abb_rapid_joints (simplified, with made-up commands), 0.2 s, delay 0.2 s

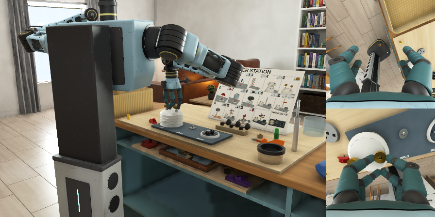R joints 59 34 -72 117 -114 102 21, 380 -85 984, 1 -2 -100, -56 -83 1, 20, tips 18 -19 131, 19 17 131, -19 7 127, -19 -6 127. L joints 98 84 -73 119 -77 111 -5, 369 356 1187, 0 0 -100, 73 -68 0, 94, tips 19 55 131, 19 -55 131, -19 -55 131, -19 55 131. Torso joints 788. Base. Camera -804 -669 1292, 86 46 -23, 47 -88 -2
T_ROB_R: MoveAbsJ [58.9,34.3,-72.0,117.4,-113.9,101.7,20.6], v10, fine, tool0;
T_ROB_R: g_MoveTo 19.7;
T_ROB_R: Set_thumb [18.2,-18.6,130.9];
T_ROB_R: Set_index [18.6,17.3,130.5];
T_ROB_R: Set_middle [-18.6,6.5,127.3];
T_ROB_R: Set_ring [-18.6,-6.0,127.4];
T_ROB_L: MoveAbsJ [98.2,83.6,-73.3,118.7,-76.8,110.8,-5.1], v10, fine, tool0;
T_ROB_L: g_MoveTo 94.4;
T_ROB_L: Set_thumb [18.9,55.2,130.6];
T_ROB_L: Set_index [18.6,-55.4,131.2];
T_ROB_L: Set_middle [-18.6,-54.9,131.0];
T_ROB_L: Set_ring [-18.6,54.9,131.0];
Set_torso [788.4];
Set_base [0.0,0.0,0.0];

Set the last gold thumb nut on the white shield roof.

T_ROB_R: MoveAbsJ [59.4,30.7,-70.8,110.8,-113.3,102.2,84.1], v150, fine, tool0;
T_ROB_R: g_MoveTo 4.9;
T_ROB_R: Set_thumb [18.3,-9.0,127.8];
T_ROB_R: Set_index [18.6,0.6,123.7];
T_ROB_R: Set_middle [-18.6,2.2,125.3];
T_ROB_R: Set_ring [-18.6,-1.6,125.4];
T_ROB_L: g_MoveTo 94.7;
T_ROB_L: Set_thumb [18.8,55.9,130.7];
T_ROB_L: Set_index [18.6,-55.5,130.5];
T_ROB_L: Set_ring [-18.6,54.8,131.0];
